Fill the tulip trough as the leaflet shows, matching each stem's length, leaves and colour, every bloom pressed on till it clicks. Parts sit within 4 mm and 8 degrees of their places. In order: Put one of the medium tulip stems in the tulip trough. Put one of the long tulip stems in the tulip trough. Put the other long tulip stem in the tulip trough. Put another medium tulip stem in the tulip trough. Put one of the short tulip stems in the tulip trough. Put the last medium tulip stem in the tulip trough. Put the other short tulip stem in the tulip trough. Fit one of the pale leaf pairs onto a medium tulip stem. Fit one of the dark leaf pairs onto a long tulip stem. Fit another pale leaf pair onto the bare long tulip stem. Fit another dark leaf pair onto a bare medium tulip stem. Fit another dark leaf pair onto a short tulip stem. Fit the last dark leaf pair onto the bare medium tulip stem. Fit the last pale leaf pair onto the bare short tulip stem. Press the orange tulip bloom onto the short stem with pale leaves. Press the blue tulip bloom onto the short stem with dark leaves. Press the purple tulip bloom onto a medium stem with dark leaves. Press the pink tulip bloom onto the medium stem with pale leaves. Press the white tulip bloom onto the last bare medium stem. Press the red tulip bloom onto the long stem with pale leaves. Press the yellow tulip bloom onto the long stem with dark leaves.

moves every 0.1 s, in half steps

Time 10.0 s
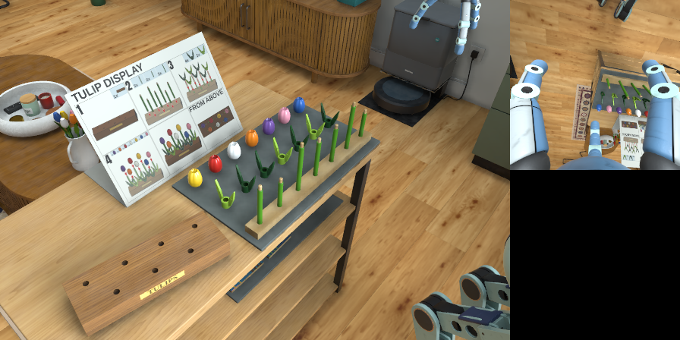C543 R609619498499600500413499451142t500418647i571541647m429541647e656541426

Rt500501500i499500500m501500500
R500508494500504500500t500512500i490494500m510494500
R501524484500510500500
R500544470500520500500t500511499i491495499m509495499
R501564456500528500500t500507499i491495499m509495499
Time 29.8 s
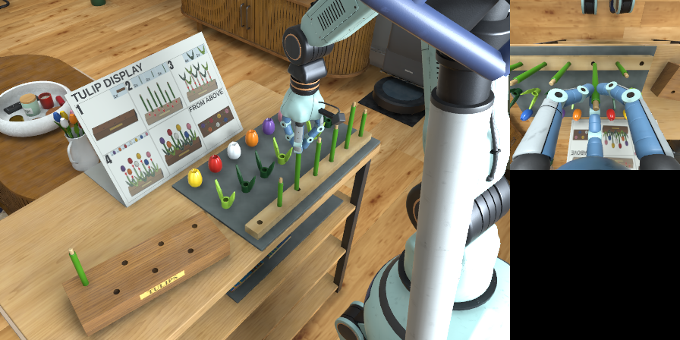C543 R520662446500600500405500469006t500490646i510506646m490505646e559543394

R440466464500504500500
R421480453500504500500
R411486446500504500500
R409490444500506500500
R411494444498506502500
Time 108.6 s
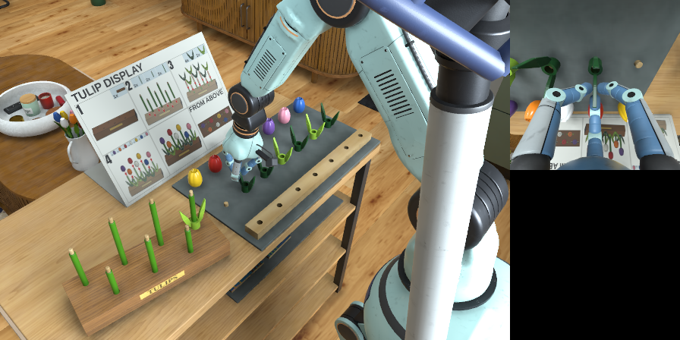C543 R485693457486598513405491469009t500487647i511506647m489507647e532561415

Rt500505500i495498500m504498500
Rt500506500i495497500m505497500
Rt500501499i499499499m505497500
Rt500503498i496497497m503498498
Rt500506496i492494494m506496495
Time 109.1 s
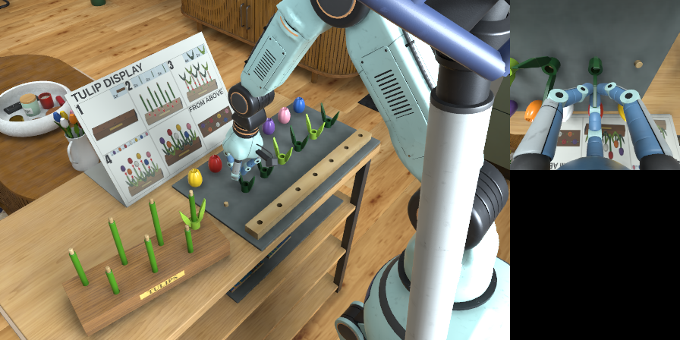C543 R485693457486598513405491469004t500489647i509506648m492504648e532561415

hold
Rm505498497
Ri493495497
hold
hold
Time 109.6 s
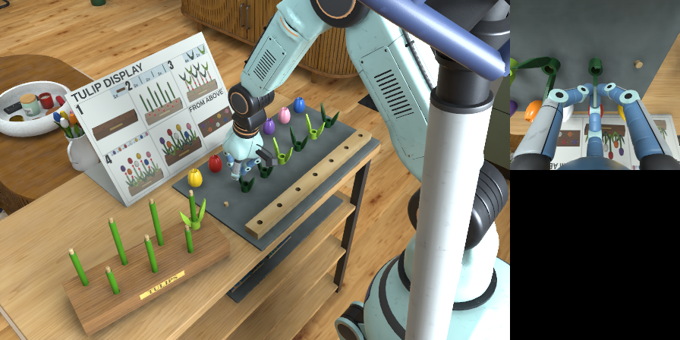C543 R485693457486598513405491469003t500490647i508506647m493504646e532561415

R500488500
R500474500i494494496
R500460500
R500444500
R498424496
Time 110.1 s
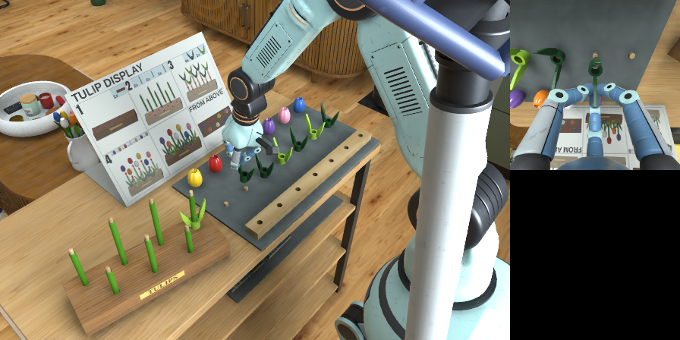C543 R485684457486598513405490469002t500490647i508506647m493504646e537557411

R493412490500498500500
R482414473500486500500
R471426456498474498500i494493496
R463444448498468498500
R461462445498464498500
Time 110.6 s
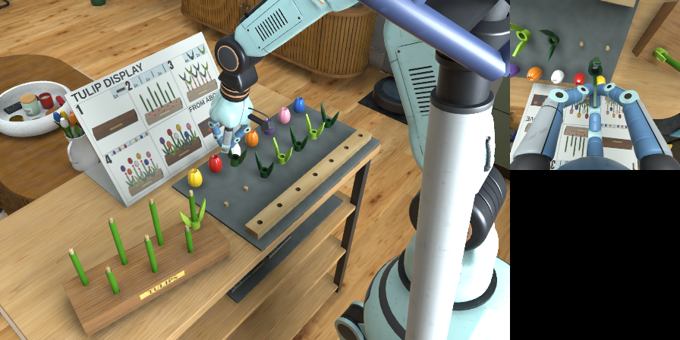C543 R479662446484598510413491451002t500490647i508506647m493504646e545549400

R461472445498464498500
R461476445498464498500
R463478446498464498500
R463478446498464500500
R461476445498464500500
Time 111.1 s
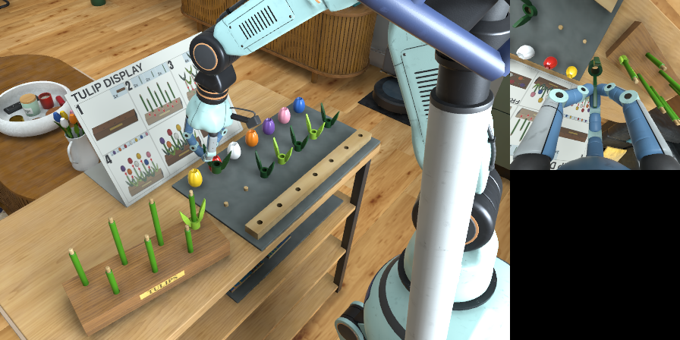C543 R469656431484599504435492425002t500490647i508506647m493504646e545548396

R463478446500466498500
R461478445500464498500i494492495m503498498
R462478443498464500500
R463476446498464500500
R463476446500464498500
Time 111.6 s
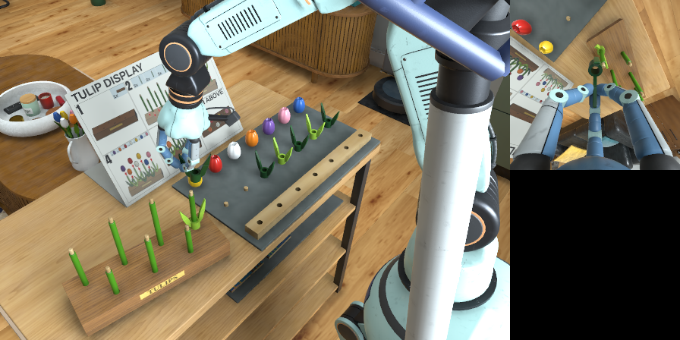C543 R460650417485599499460493408002t500490647i508505647m493504646e542548393

R461478445500464498500
R461478445498466498500
R463476446498466500500
R463478446500464500500
R463480446500466498500
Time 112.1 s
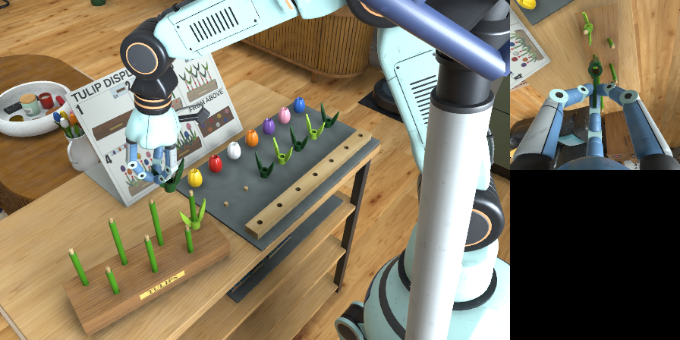C543 R449643400488599494496494400002t500490647i508505647m493504646e537550390

R467484452500470498500
R472492462500478500500
R482498473500486500500
R491504485
R494506494
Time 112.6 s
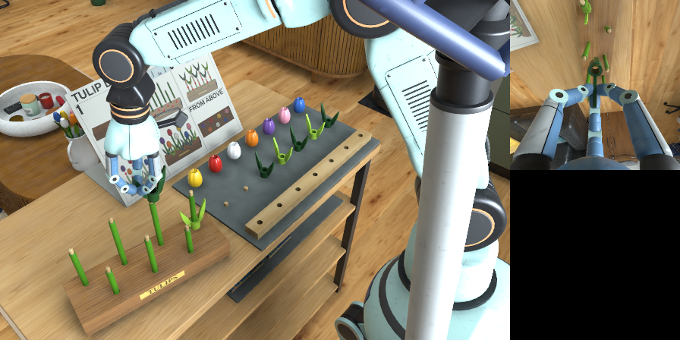C543 R443642392490599493511494401002t500490647i508505647m493504646e532552388

R498506498498500502500
hold
hold
hold
hold
R493506514500496500500
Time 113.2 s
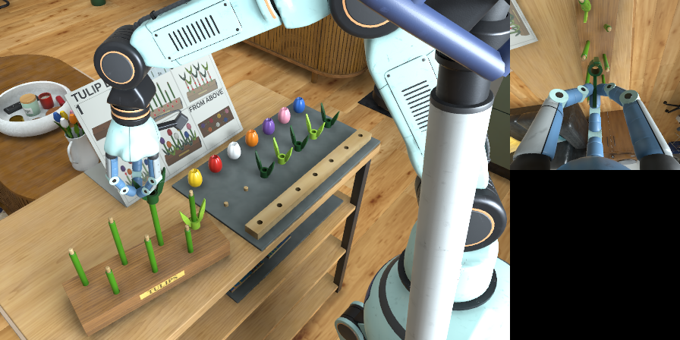C543 R443642392489599492511493401002t500490647i508505647m493504646e532552388

R486512525502494500500
R486516525502496498500
R493518518
R497522508500498500500m502499499
R500526502
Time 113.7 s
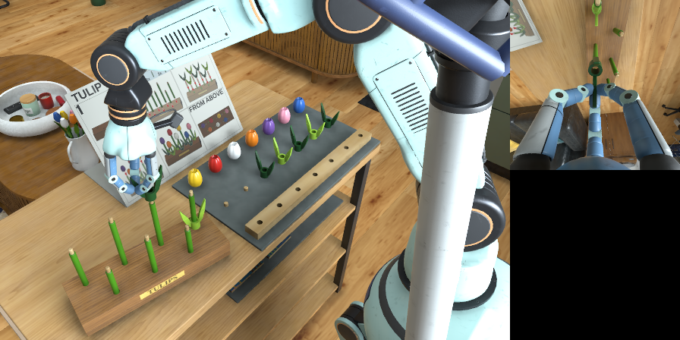C543 R441646397490599493514494401002t500490647i508505647m493504646e528555390

R500528500
R500532500
R500550500
R502570500
R500580500
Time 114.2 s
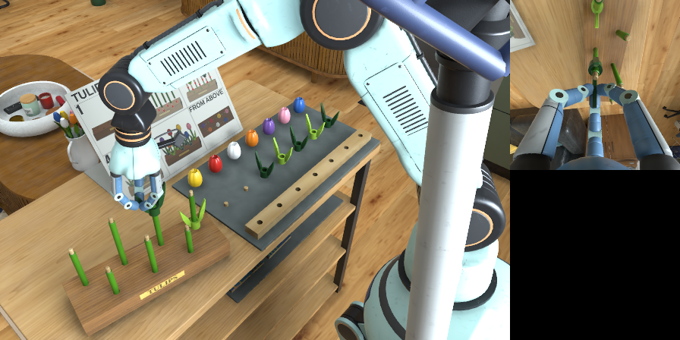C543 R441659397490599492515494401002t500490647i508505647m493504646e524558391

R502582498
R502576500
R500568500
R500548500
R502530500t500505498i496494497
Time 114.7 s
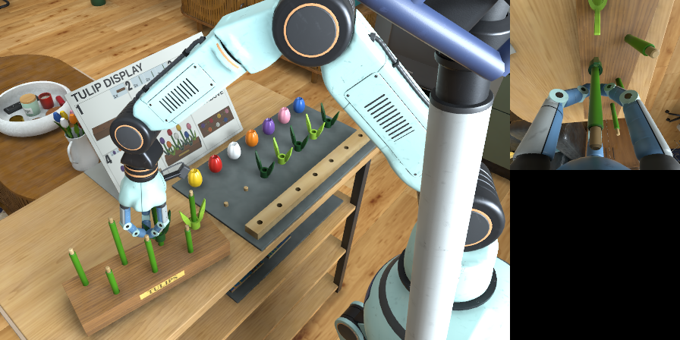C543 R441679397490599492515494401002t500490647i508505647m493504646e516564393

R502514500t500502499i498498499m501500500
R500504500t500499500i501501500m499501500
Rt500497500i503502500m497502500
Rt500495500i504502500m495503500
Rm496502500
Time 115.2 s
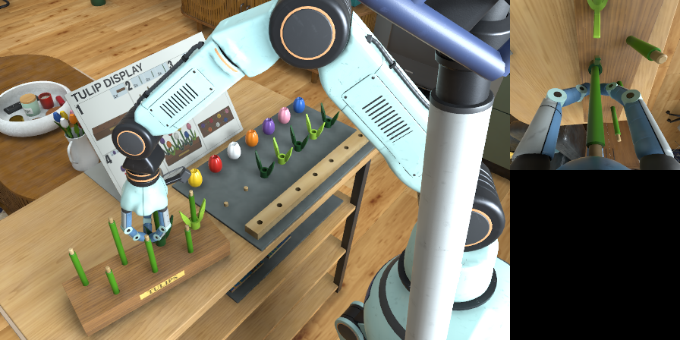C543 R441680397490599493515494401007t500488647i510507647m491505646e515565393

Ri503501500
Rm498501501
hold
hold
hold
R500482500t500496500i504502500m495503500
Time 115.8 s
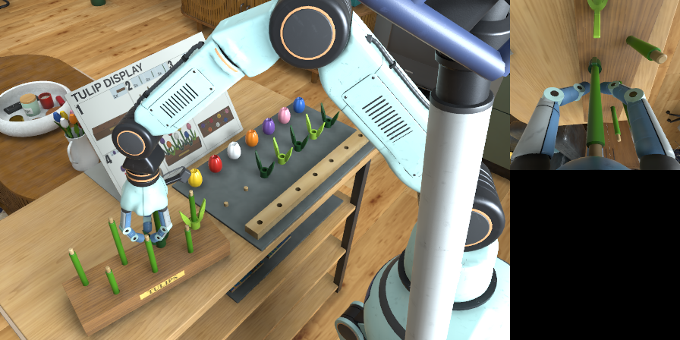C543 R441680397490599493515494401014t500484647i513508647m487507647e515565393

R500460500
R500432500
R500412500
R500402502
R504406506
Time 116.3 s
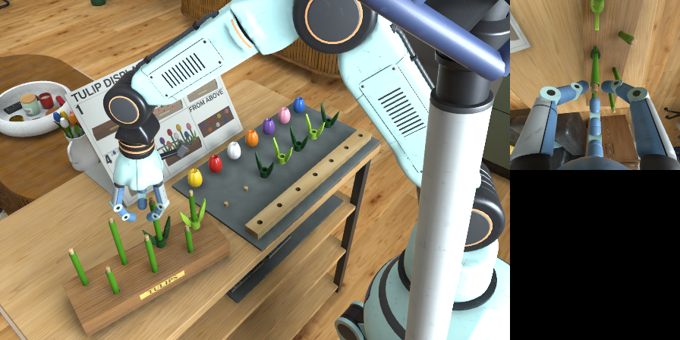C543 R441661397490599493515494401024t500480647i517510647m482510647e524558391

R519436523500506500500
R533468542500516500500
R548498561498526500500
R557518572498534500500
R559524574500536500500
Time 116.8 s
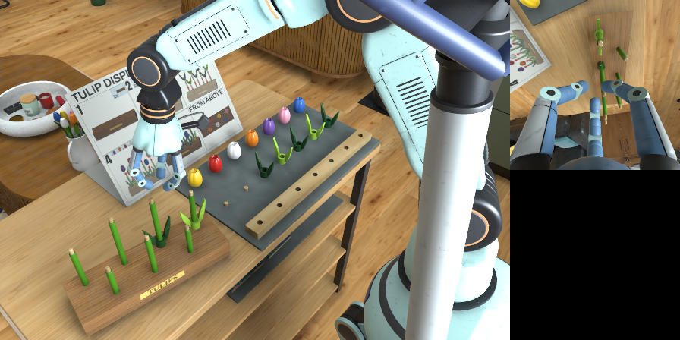C543 R451654410488599494497493400024t500480647i517510647m482510647e533552394

R559524574500536500500
R559524574500536500500
R561526576500538500500
R561526576502538500500
R559524574502536500500
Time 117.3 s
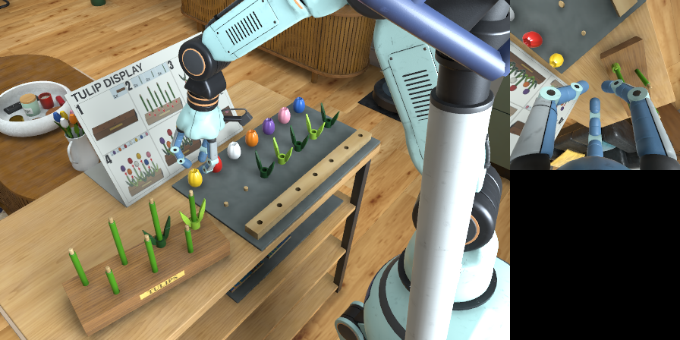C543 R467661431486599498462492408024t500480647i517510647m482510647e540550399

R559524574500536500500
R559524576500536500500
R559524576502536500500
R561526576502538500500
R559524574502536500500
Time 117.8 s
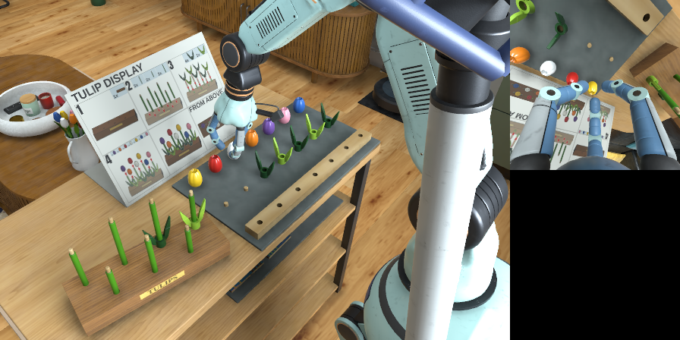C543 R483668452485599503433492426024t500480647i517510647m482510647e543551405

R559524574502536500500
R559524576502536500500
R561526576500538500500
R559526574502538500500
R557528572502536500500
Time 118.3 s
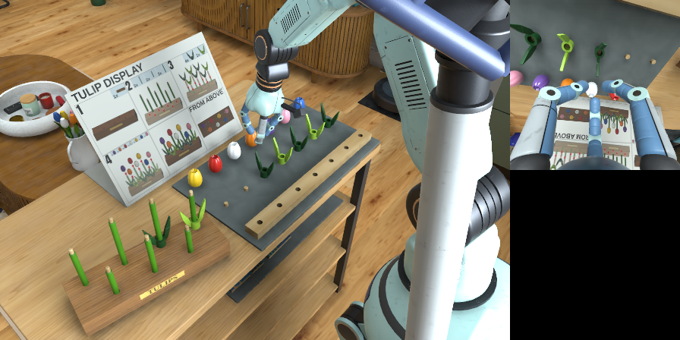C543 R500675473486599508412491454024t500480647i517510647m482510647e545555415

R550532561502528500500
R539536549502518498500
R522530529502510498500
R509520513
R502510502
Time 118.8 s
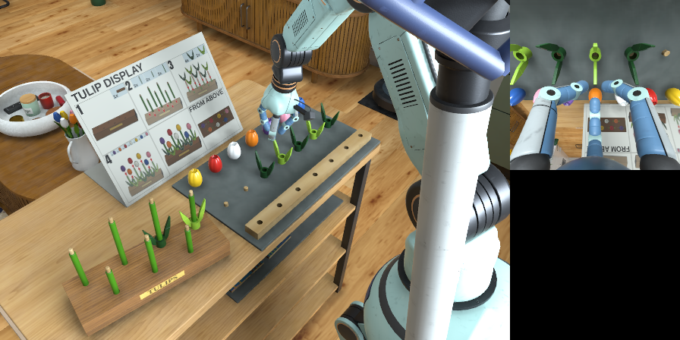C543 R508683485488599511405492468024t500480647i517510647m482510647e545560423

hold
hold
hold
hold
R500514500
R500526498t500501500m501499500
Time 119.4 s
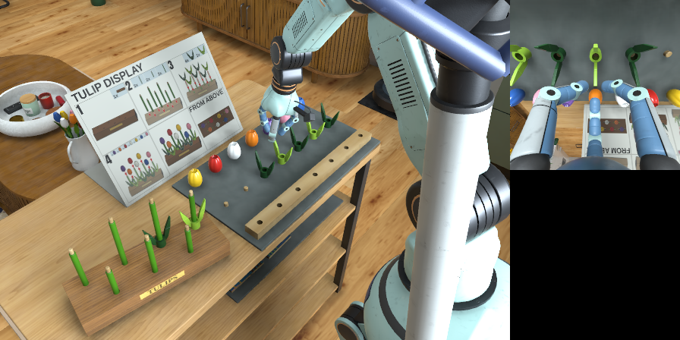C543 R508684485488599511406492468024t500480647i517510647m482510647e544560424

R502534496
R504536496t500502499i499499499m502499499
R504530498t500505498i494496497m505497498
R502522498t500503500i497498500m503499500
Rt500503499i496498499m504498499
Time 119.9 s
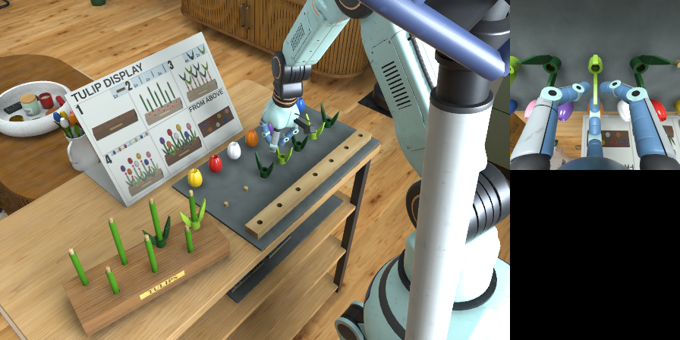C543 R509692484488599511405492468017t500484646i514508646m485508646e542564427

Rt500503499i496497498m505497498
Rt500499500i501500500m500500501
Rt500503501i498499501m502499501
Rm501499502
Rm504498500
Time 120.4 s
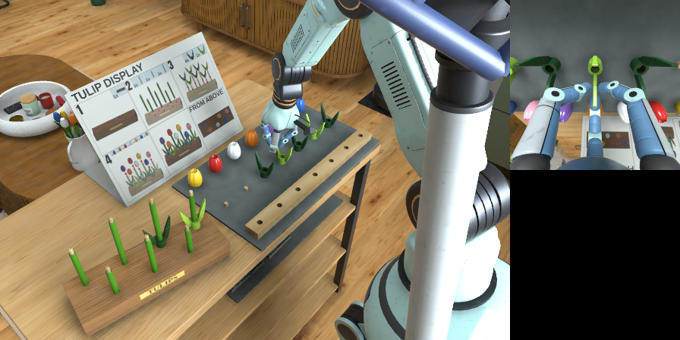C543 R509693484488599511406492468010t500487646i512507646m488507647e542564427

Rt500505500i496498500m504497500
Rt500505500i496497500m505497500
Rt500501500i498498500m504498500
Rt500501499m502499499
Rt500505497i494496496m505497496
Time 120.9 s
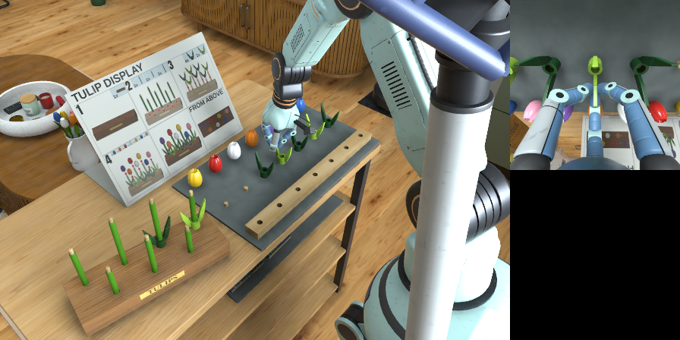C543 R509693484488599511406492468005t500489647i510506648m492504647e542564427

R500502500t500507497i493495496m506497496
hold
hold
Ri494495496
hold
hold
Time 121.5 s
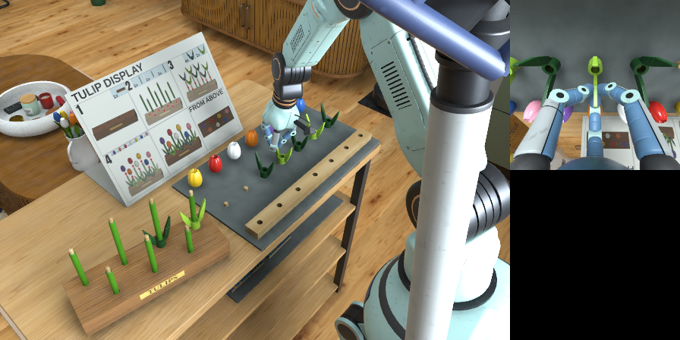C543 R509693484488599511406492468003t500491647i509506647m493504646e542564427

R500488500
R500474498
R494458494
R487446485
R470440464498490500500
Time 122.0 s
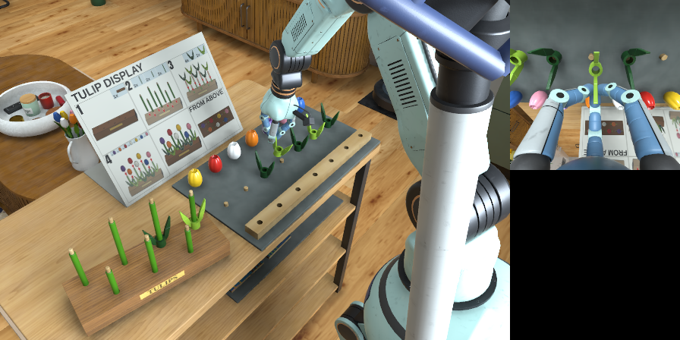C543 R507683481488599511406492468001t500491647i508506646m495503645e544560422

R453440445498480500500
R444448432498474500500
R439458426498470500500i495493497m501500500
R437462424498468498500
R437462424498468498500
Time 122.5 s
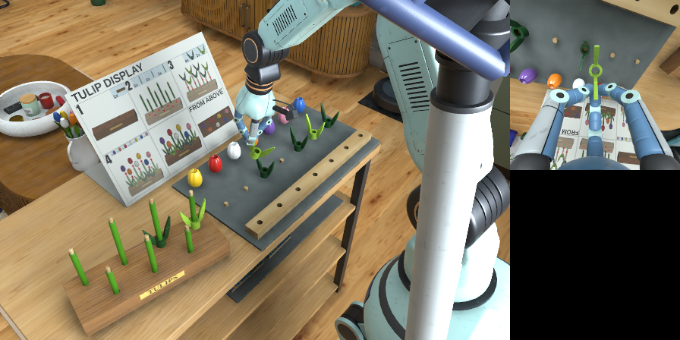C543 R491670461487599507418493444000t500491647i508506647m497502645e544552409

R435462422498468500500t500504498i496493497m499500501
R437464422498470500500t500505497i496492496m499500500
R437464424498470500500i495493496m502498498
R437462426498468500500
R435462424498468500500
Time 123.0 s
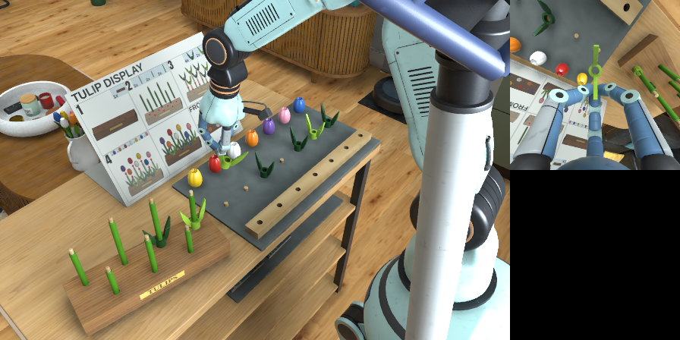C543 R474659440486599502438493422000t500490646i508506646m497501644e544549400

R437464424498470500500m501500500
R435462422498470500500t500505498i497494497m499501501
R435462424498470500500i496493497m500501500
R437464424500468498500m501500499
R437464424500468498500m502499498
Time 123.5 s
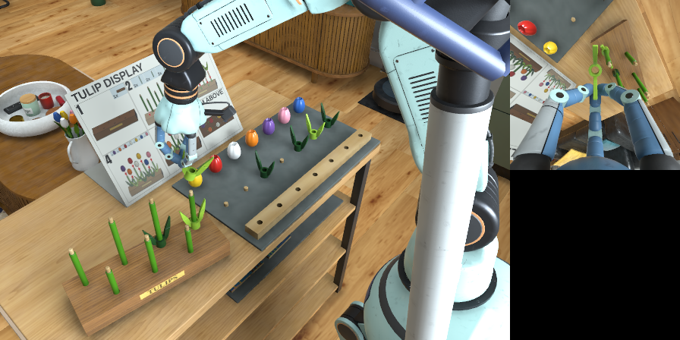C543 R457649418488599499463494407000t500490647i509506647m497502644e540549394

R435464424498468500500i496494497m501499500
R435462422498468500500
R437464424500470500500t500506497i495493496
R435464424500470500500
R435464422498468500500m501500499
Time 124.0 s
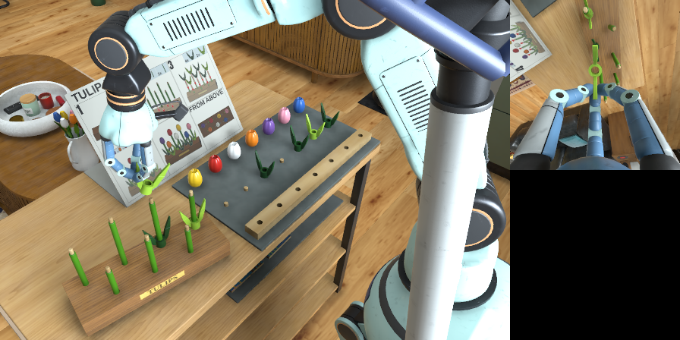C543 R439638396490599496492495400000t500490647i508506647m497502644e530553390

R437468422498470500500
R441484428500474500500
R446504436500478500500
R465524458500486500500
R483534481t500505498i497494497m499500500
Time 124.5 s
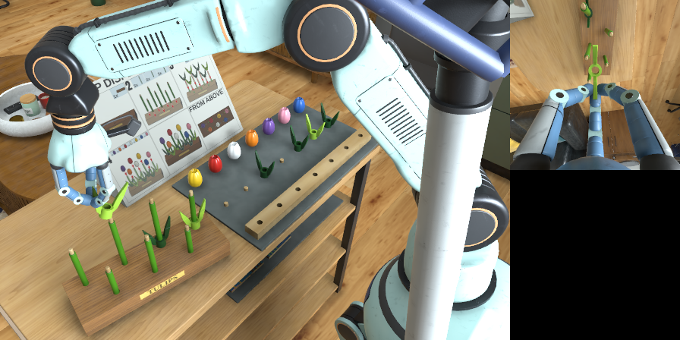C543 R427637381492599494511495401000t500490647i508506647m497502644e518561384

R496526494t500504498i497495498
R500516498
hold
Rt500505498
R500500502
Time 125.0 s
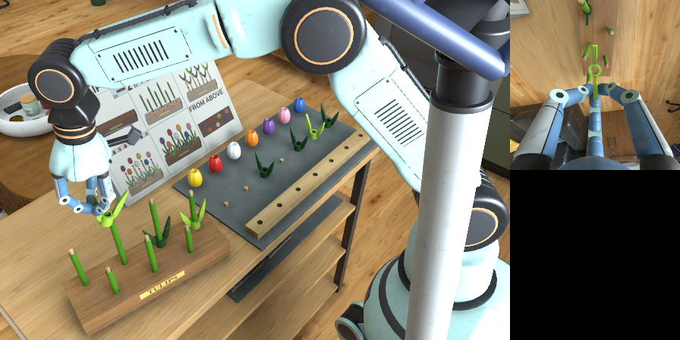C543 R426641380491599494511495401001t500490647i509506647m496502644e517562384

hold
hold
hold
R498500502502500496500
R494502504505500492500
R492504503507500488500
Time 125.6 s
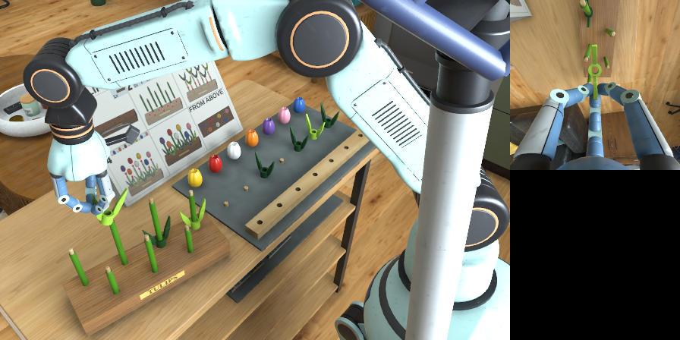C543 R426642380494600495511496401001t500490647i509506647m496503644e515563383

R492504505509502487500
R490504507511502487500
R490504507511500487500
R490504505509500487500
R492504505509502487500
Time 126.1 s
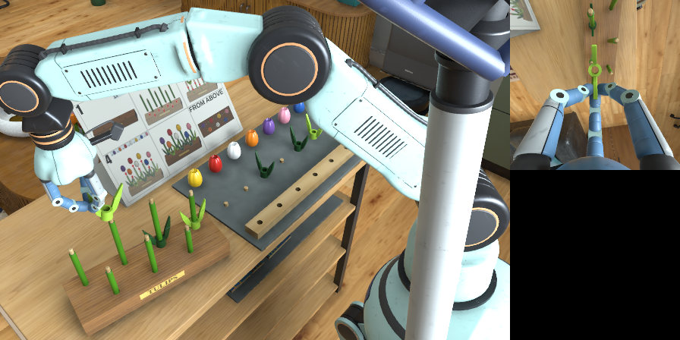C543 R424642382507600504510503401001t500490647i509506647m496503644e506572381

R492504505509502487500
R494504506507500488500
R496508504505500492500
R498510502
R500514500502500498500
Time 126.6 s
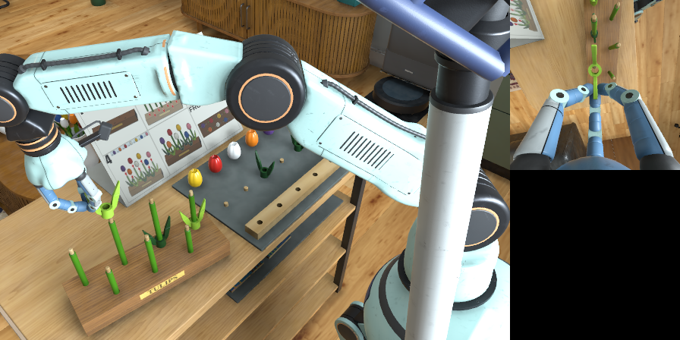C543 R422644384515598509510508401001t500490647i509506647m496503644e500580379

R500516500
R500520500
R500524502
R500528500
R500530500498500502500
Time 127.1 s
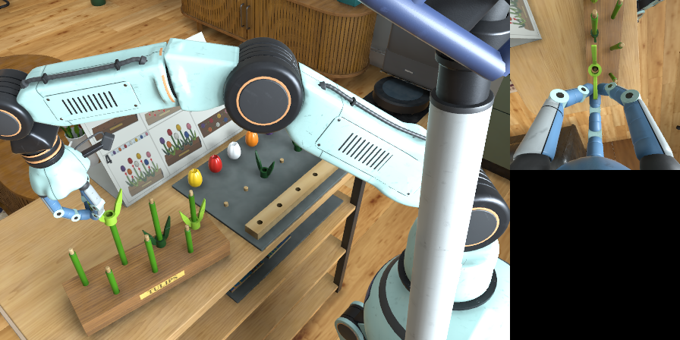C543 R422650384516598510510508401001t500490647i509506647m496503644e499582380

R502524500493500510500
R504518502489500517500
R506514502485500521500
R506518502482500523500
R504526502485500521500
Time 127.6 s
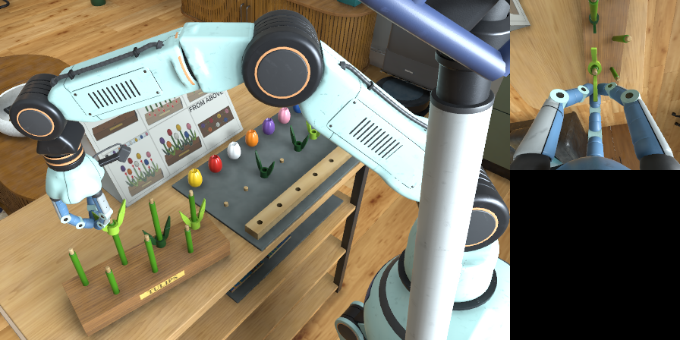C543 R423656384501600499510499400001t500490647i509506647m496503644e507572384

R504536502487500519500i496495497m502499499
R502558502t500506497i495494496m503498499
R500576500
R500578500t500505497i496495497m502499499
R500570500m501499499
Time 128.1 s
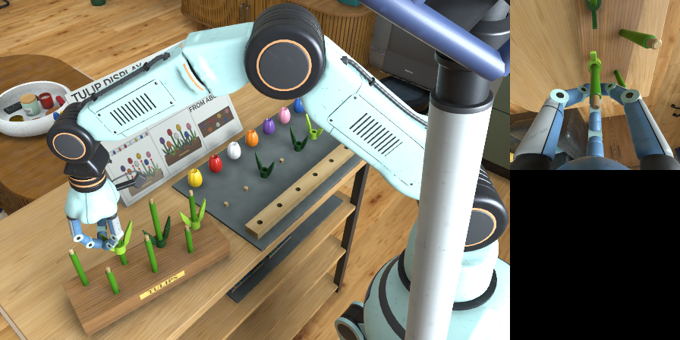C543 R423671384493599493510494401001t500490647i509506647m496502645e506573386

R500550500t500504498i496496498
R502530500t500503498i497497498m500499500
R502514500t500501499i499499499m501500500
Rt500499500i501500500m499501500
Rt500497500i503502500m497502500
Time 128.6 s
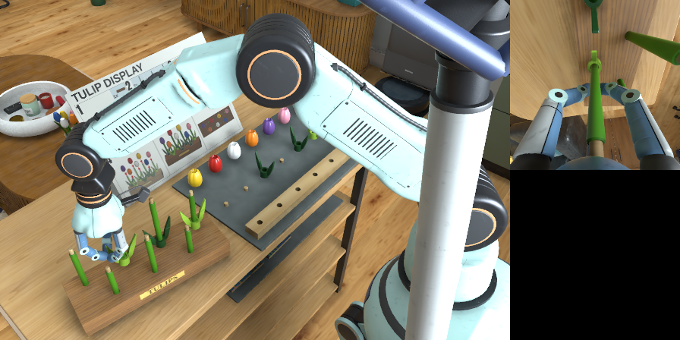C543 R423680384493599493510494401002t500489647i510506647m496503645e504576386

Rt500495500i504502500m495503500
Ri504502500
Ri502501500m495502501
Rm496502502
Rm496502502
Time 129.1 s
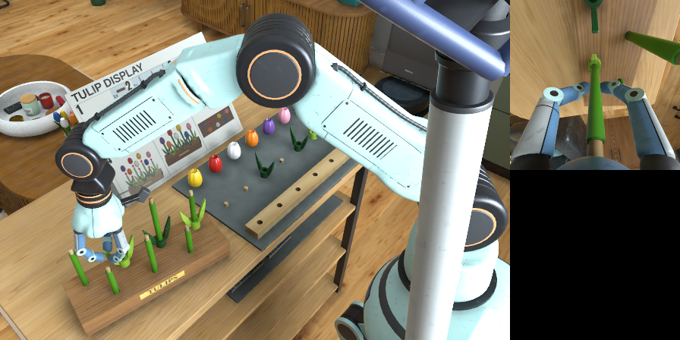C543 R423680384493599493510494401013t500484647i514508647m490506645e504576387

hold
Rt500501500
hold
hold
R500482500t500495500i503502500m495503500
R500460500t500495500
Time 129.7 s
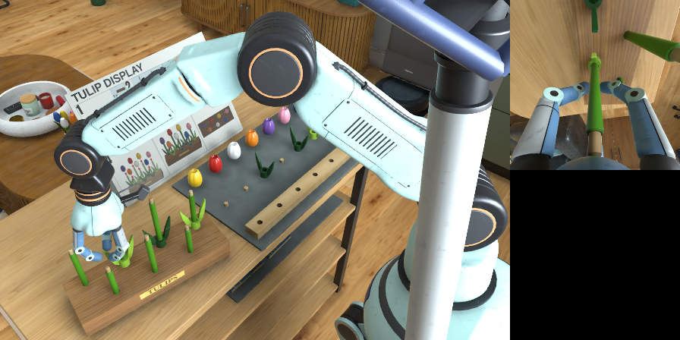C543 R423679384493599493510494401016t500484647i514508647m487508647e504575386

R498430500
R500408500i502501500
R502398500
R502396504
R511410515500504500500
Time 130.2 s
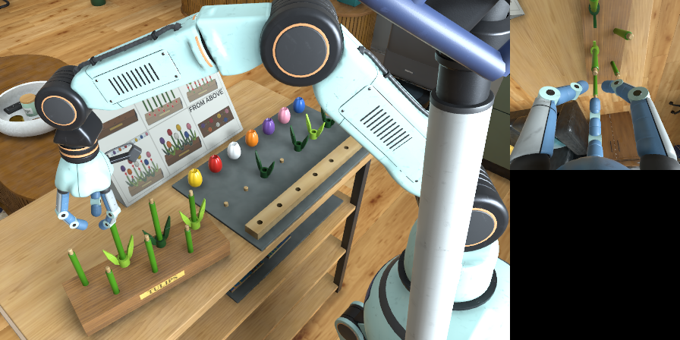C543 R423655384492599493510494401024t500480647i517510647m483510647e511567386

R522430527500508500500
R541466549498518500500
R558498566498528500500
R565520574500534500500
R567530576500538500500
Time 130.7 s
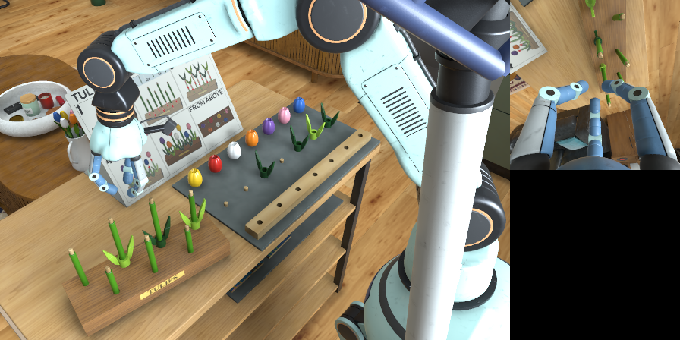C543 R437648401490599494486493401024t500480647i517510647m483510647e523558391

R567534576500538500500
R567536578500536500500
R569536579502536500500
R567534576502536500500
R567534576500536500500
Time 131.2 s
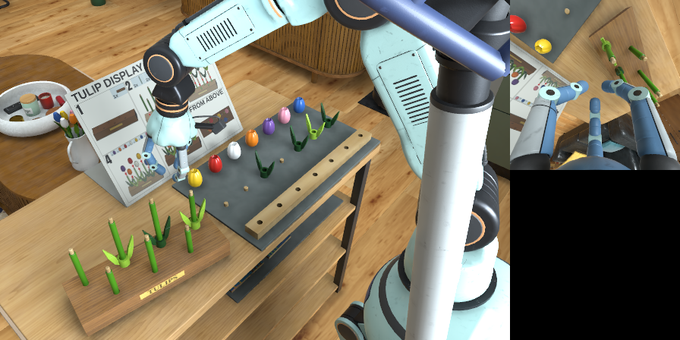C543 R455658422488599498453492412024t500480647i517510647m483510647e533553397

R567536576500536498500
R567536578502536498500
R565534576502536500500
R565534576502538500500
R567534578502538500500
